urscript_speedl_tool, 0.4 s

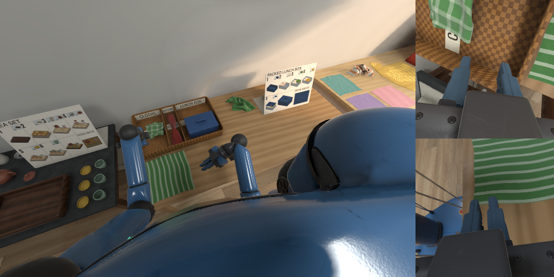R -21 682 246, -74 59 -33, -40 0 92, 12. L -362 687 410, -15 91 39, 32 42 -85, 38. Base. Camera 1597, 0 85 52, 100 0 0

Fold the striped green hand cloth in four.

speedl(in_tool([-0.006, 0.055, 0.070, -0.02, -0.56, 0.03]), a=5) # right
rq_move(181) # right
speedl(in_tool([-0.039, 0.138, -0.025, -0.22, 0.00, 0.00]), a=5) # left
rq_move(143) # left
set_base([0.000, 0.000, 0.000])
